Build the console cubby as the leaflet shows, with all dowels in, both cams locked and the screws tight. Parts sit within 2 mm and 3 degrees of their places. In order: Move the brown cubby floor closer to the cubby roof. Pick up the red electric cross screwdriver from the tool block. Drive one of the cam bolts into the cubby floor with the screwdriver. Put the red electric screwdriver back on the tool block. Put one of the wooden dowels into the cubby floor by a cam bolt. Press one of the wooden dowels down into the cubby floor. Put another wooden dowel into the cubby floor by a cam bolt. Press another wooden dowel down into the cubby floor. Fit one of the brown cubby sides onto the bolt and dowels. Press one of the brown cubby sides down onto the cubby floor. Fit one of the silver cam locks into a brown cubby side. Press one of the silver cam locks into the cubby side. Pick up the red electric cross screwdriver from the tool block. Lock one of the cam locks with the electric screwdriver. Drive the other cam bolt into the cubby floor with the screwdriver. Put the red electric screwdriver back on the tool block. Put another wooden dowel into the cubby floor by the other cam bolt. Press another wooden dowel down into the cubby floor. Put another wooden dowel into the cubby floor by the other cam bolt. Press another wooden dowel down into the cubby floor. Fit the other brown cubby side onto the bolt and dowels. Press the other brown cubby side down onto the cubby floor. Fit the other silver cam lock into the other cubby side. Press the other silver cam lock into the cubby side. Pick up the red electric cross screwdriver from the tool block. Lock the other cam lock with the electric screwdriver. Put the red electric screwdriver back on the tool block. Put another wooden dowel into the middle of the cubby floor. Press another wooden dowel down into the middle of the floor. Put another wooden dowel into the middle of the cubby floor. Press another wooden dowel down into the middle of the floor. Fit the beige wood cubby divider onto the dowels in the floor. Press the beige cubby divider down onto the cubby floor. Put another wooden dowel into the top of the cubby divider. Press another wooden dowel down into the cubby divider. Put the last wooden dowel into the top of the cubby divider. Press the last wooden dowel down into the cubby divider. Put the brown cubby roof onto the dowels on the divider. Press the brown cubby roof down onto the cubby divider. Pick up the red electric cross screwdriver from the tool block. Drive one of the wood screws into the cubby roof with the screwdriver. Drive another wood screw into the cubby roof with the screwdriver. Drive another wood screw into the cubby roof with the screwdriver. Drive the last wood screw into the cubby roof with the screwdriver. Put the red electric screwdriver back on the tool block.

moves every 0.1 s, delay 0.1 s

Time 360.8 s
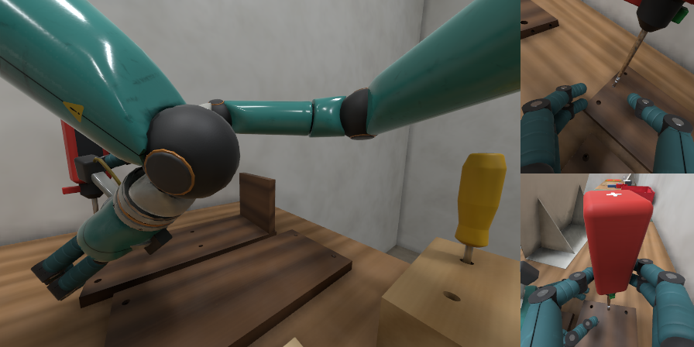C508 R436504316432540439432495573034t500478642i512529648m488530647e549484337 L445537306430561537534483592054t500536645i512465647m488465647e431453267

R500512501
R500507501
R500503501
R501499501
R501499500
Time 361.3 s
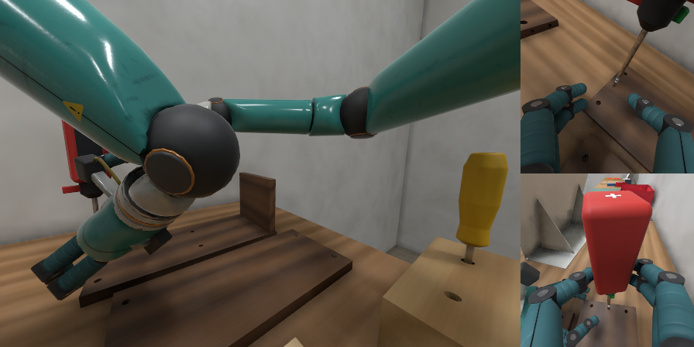C508 R436504316432541439432496573034t500477642i512529648m488529647e549483337 L445537306430561537534483592054t500536645i512465647m488465647e431453267

hold
hold
hold
R500500500e500493501
Re499484502
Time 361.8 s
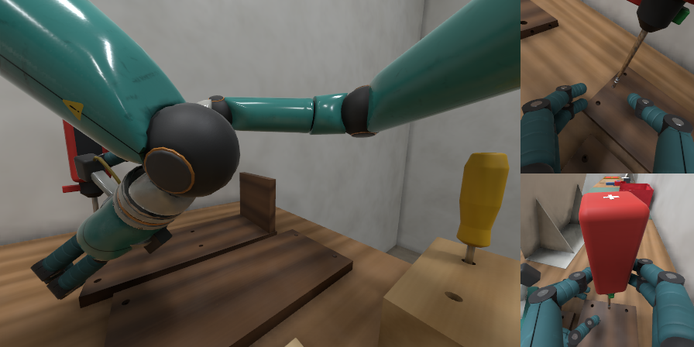C508 R437504316432542440433496574035t500477643i512529648m488529647e550482337 L445537306430561537534483592054t500536645i512465647m488465647e431453267

Re500480502 Le502497499
Re499479501
Re498479501
Re497479500
Ri500467487m500468488e496481500
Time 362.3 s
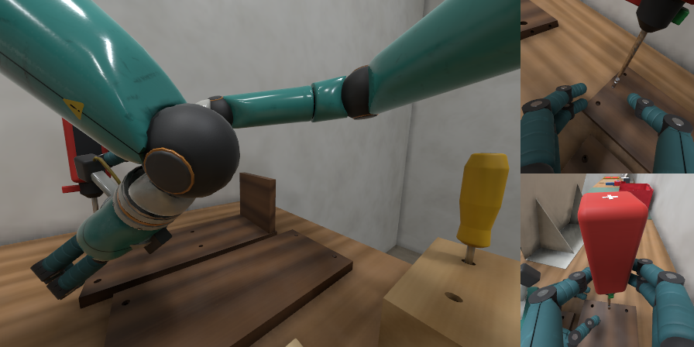C508 R436504316432542440433496574035t500476643i512528647m488529647e549472338 L445537306430561537534483592054t500536645i512465647m488465647e432452267

Re498481499
R501501500
hold
hold
hold
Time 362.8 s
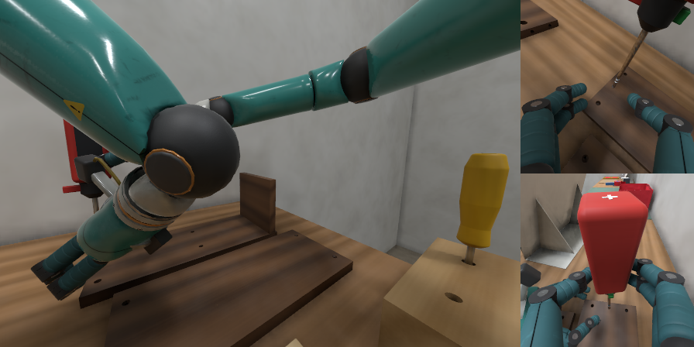C508 R436504316431542440433496574035t500476643i512528647m488529647e548466337 L445537306430561537534483593054t500536645i512465647m488465647e432452267

R500494500
R500487501e502501500 L501500500
R500482505e503502500 L501499499
R501482513e502503500 L501499499
R503481529e498510501 L501499499
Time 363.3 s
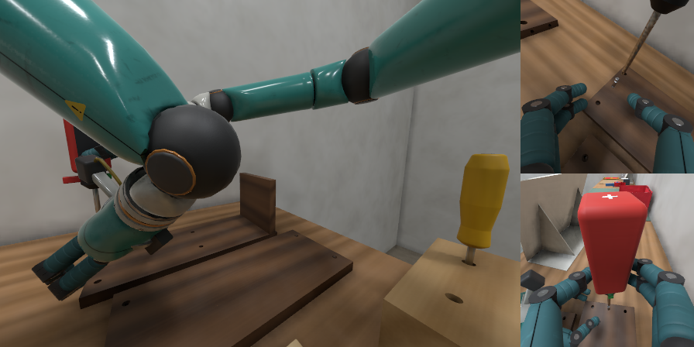C508 R437500317432542440433496574035t500476643i512528647m488528647e549466337 L446537306430561537534483592054t500536645i512465647m488465647e432452267

R509481543e497515501
R522486548e505518500 L502499500
R536491543e515519500 L503498499
R549503522t500534483m500469489e535525497 L503499498
R557512500e551520494 L503498498
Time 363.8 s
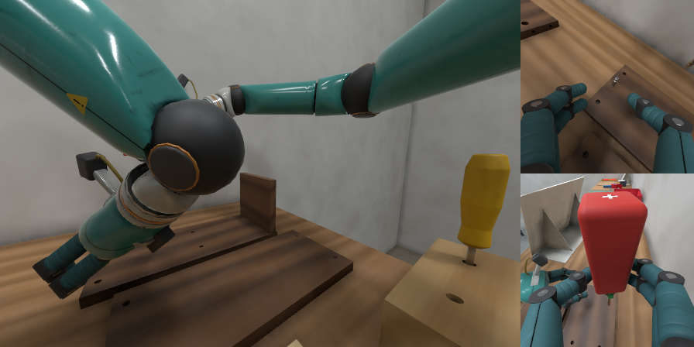C508 R446491337432542440433496574035t500476643i512528647m488528647e552474337 L446536305430561537534483592054t500536645i512465647m488465647e432452267

R558517484e560509489 L503497498
R554518475500499500500e558499485 L503497498
R551514476501494499500e546492485 L503497498
R548507481503488498500 L503497498
R541500488506479497500 L504498498
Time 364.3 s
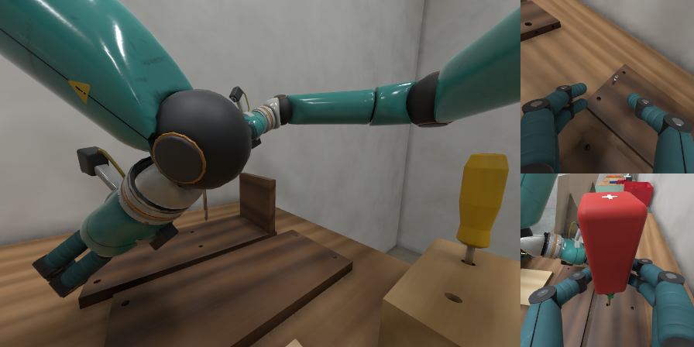C508 R476500330434543439431496572035t500476643i512528647m488528647e581478331 L448535304430561537534483592054t500536645i512465647m488465647e433451267

R534495493508472496500 L504497498
R530493495507468496500 L503497498
R530492493506467496500e475496510 L503497498
R530492491504466497500e475493509 L504497498
R528492491503467497500e477495507 L504497498
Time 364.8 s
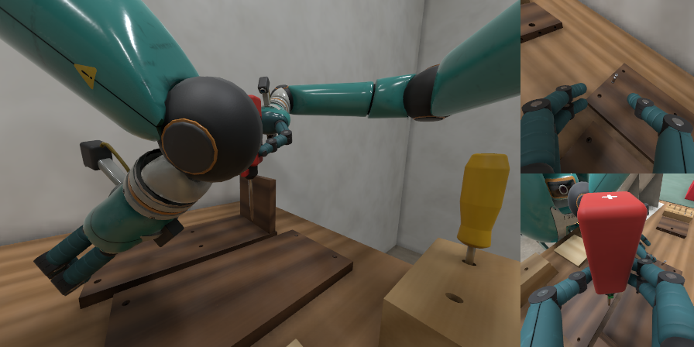C508 R497498325472556422405494530035t500476643i512528647m488528647e577475333 L450533303430561537534483593054t500536645i512465647m488465647e434450267

R522494492501473498500e482495505 L503497499
R516496492499478498500e488485503 L502499499
R514496492499481498500e489468502 L502498499
R515495493499482498500e491458499
R515494492499482499500e490456497 L501498499
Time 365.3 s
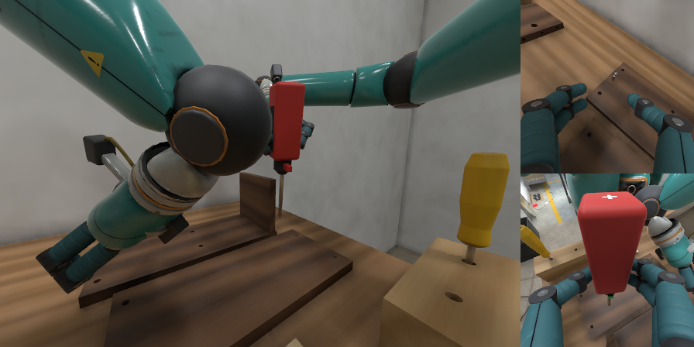C508 R510496320513557419402498483035t500476643i512528647m488528647e569467335 L451532302430561537534483593054t500536645i512465647m488465647e435449267

R514495492498483499500e487459495 L502499498e501498500
R514496492497483498500e484462494 L502499498
R516496490497482497500e481463493 L502499499
R518494487496479497500e478461490 L502498499
R520493485494476497500e475461488 L502497499
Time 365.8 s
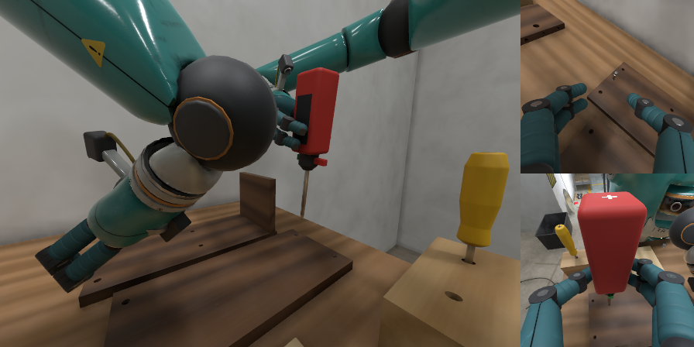C508 R519494315541553426413499451035t500476643i512528647m488528647e562445332 L452531302430561537534483593054t500536645i512465647m488465647e435449267

R524492479493476496500t500535482i500468488e482471489 L502499498
R527489472493478496500e495478490 L502498499
R531488462495486497500e514488492 L503499499
R531486454
R525488455e530499494 L501499500
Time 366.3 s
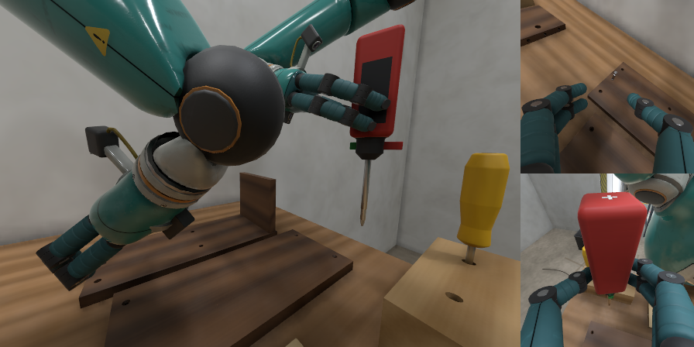C508 R533489301570542442438496422035t500476643i512528647m488529647e558430327 L454530301430561537534483593054t500536645i512465647m488465647e436448267

R517493462e521503497 L501498500
R508503477e509505501
R502511492 L500500499
R499510499 L500500499
R499504500
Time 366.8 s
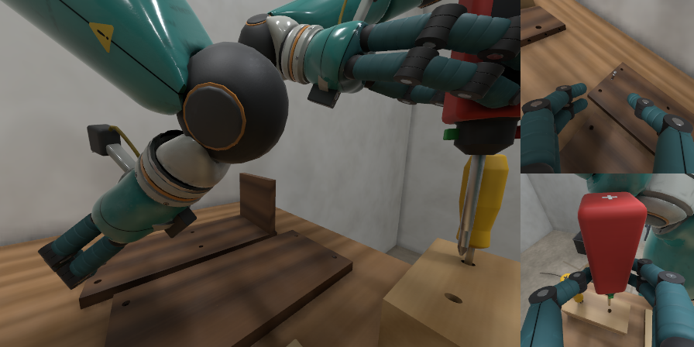C508 R541489285570542443438496421035t500476643i512528647m488529647e566431326 L454530301430561537534483592054t500536645i512465647m488465647e437448267

hold
hold
hold
hold
L501500500
hold
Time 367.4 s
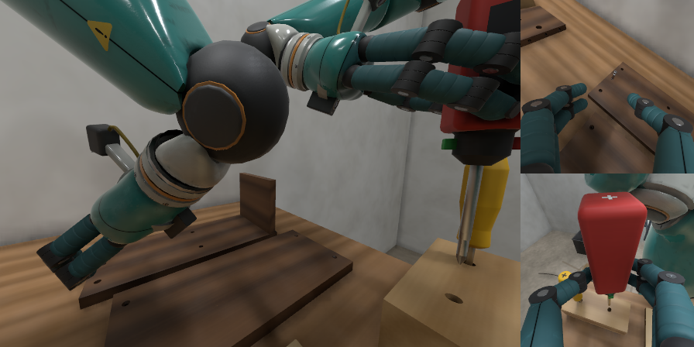C508 R541490285570542442438496422035t500476643i512528647m488529647e566432326 L454530301430561537534483593054t500536645i512465647m488465647e437448267

hold
hold
R499505500
R498511499
R498513499
R499513500
